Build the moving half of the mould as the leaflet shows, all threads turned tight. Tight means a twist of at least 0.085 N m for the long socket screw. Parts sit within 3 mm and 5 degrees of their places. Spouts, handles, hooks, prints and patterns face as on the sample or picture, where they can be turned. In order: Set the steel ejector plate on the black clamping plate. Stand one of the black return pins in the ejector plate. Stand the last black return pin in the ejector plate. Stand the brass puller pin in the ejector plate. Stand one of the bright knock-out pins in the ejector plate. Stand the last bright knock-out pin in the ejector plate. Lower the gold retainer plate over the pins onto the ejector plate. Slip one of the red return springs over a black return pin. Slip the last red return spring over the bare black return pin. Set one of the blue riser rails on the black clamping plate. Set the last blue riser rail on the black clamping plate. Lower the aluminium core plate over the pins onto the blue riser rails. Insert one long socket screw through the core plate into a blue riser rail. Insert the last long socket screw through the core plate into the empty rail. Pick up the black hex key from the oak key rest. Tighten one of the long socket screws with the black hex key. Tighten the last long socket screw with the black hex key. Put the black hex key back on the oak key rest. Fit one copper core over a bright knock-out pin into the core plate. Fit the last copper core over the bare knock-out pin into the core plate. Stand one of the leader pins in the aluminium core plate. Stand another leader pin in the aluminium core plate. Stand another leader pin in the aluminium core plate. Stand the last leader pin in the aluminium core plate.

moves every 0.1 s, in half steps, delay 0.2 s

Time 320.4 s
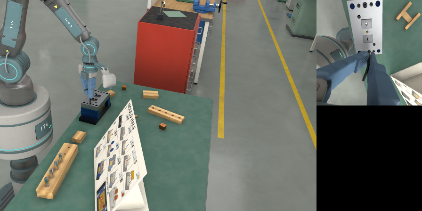C533 R442698564500600499576499435004e377566562

R496502501500566500500
R496502501500528500500
hold
hold
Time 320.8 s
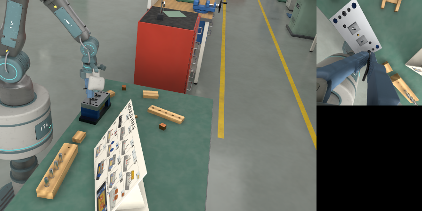C533 R442698564500600499540499408004e377566562

R497494503501494501500
R497488503501480501500
R497488503501444501500
R497492503501408501500
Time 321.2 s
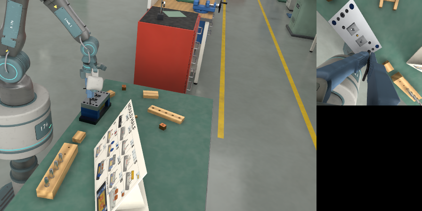C533 R442698564499600499542500409004e376565562

R499496501500388500500
R500498500501386499500
R499498499503386500500
R497498500501386501500
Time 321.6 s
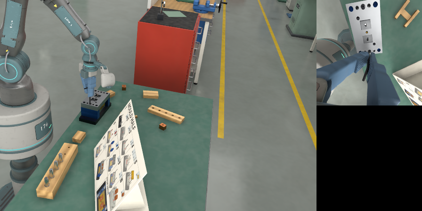C533 R442697565499600499588500452004e376565562

R496498501500384500500
R497498503500384500500
R497498500501386501500
R497498500501386501500
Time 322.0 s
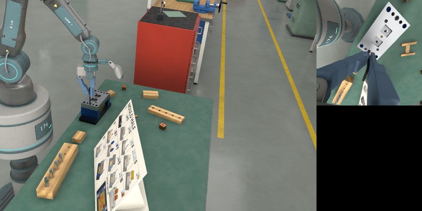C533 R442697565500600498595501530004e375565562

R497498500501386501500
R496498501500384500500
R497498500501384501500
R497498500501386501500
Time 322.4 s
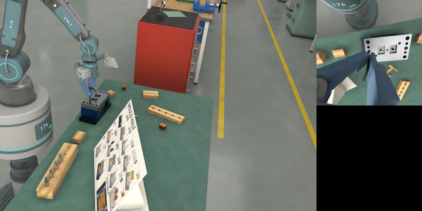C533 R442697565501600498545501589004e375565562

R499498499501386501500
R496498499500384500500
R496498499500384500500
R496496499499386501500
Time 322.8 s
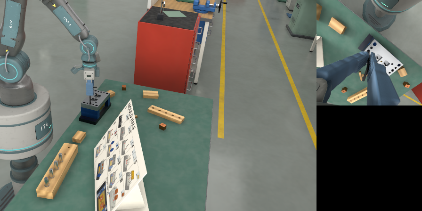C533 R441697565501600499466501594004e374565562

R499496499499386501500
R499498499499384501500
R497498497500384500500
R497498497500386500500
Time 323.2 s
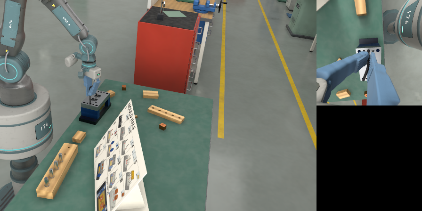C533 R441697565501600499409502541004e374565562

R499498499500386500500
R500498500499386501500
R500498500499384501500
R499498499500392500500
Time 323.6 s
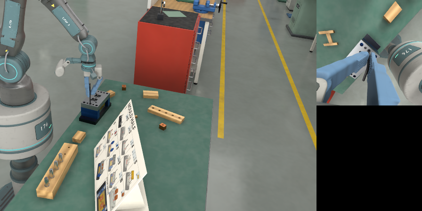C533 R441697564501600500407501463004e375565562

R497500500500430500500
R497504500500472500500
R497506500
R499508499
